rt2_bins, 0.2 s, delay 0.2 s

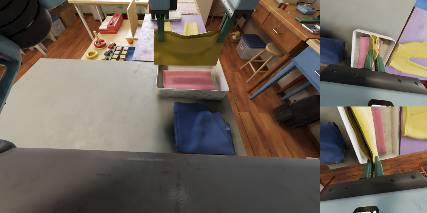R 602 -191 236, 4 -1 -100, 100 0 4, 7. L 605 13 233, 5 -1 -100, 100 0 5, 7. Base. Camera 202 2 430, 51 2 -86, 4 -100 0

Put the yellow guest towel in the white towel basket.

0 128 128 128 128 128 128 254 128 128 128 128 128 128 245 139 118 128
